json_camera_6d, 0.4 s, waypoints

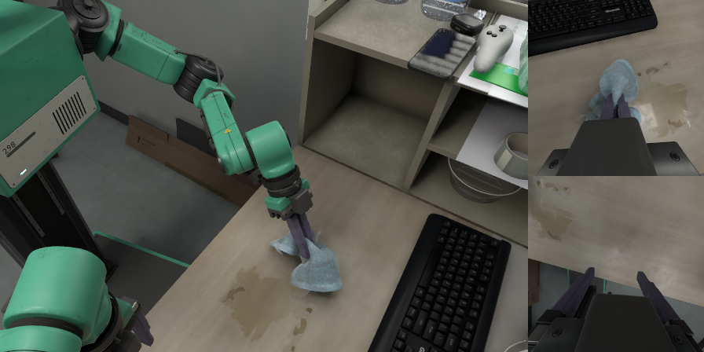R -178 252 518, 0 66 75, -37 69 -62, 80. L 85 141 776, 33 86 39, -68 51 -53, 6. Camera 739, 0 -66 -75
{"right": {"position": [-0.178, 0.252, 0.518], "rotation": [0.930, 0.278, -0.240, -0.368, 0.695, -0.618], "gripper": 0.080}, "left": {"position": [0.085, 0.141, 0.776], "rotation": [0.653, 0.089, -0.752, -0.680, 0.505, -0.531], "gripper": 0.006}}

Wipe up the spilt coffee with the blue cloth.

{"right": {"position": [-0.178, 0.252, 0.518], "rotation": [0.930, 0.278, -0.241, -0.368, 0.695, -0.618], "gripper": 0.080}, "left": {"position": [0.076, 0.209, 0.767], "rotation": [0.620, 0.080, -0.780, -0.711, 0.478, -0.516], "gripper": 0.006}}
